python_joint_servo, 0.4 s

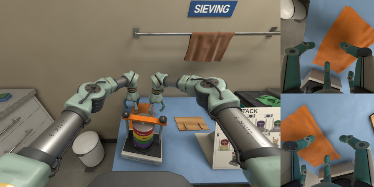R joints 94 10 -115 53 -97 87 -9, 636 -101 866, 0 0 -100, -92 -40 0, 75, tips 0 -46 147, 39 23 147, -40 23 147. L joints 91 -1 -112 35 -99 93 -31, 653 52 867, 0 0 -100, 80 -60 0, 75, tips 0 46 147, 39 -23 146, -39 -23 147. Torso joints 338. Base. Head 0 36. Camera 114 -1 1388, 81 0 -59, 0 -100 0
right.servo_j([1.644, 0.166, -2.011, 0.921, -1.687, 1.517, -0.160])
right.gripper.move(0.075)
right.move_thumb(0.000, -0.046, 0.147)
right.move_index(0.039, 0.023, 0.147)
right.move_middle(-0.040, 0.023, 0.147)
left.servo_j([1.582, -0.021, -1.960, 0.606, -1.727, 1.625, -0.538])
left.gripper.move(0.075)
left.move_thumb(0.000, 0.046, 0.147)
left.move_index(0.039, -0.023, 0.146)
left.move_middle(-0.039, -0.023, 0.147)
torso.move(0.338)
base.move(0.000, 0.000, 0.000)
head.move(0.001, 0.627)

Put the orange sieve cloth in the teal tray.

right.servo_j([1.646, 0.163, -2.020, 0.919, -1.677, 1.510, -0.159])
right.gripper.move(0.076)
right.move_index(0.040, 0.023, 0.147)
right.move_middle(-0.039, 0.023, 0.147)
left.servo_j([1.584, -0.023, -1.973, 0.604, -1.711, 1.619, -0.538])
torso.move(0.315)
head.move(0.001, 0.625)
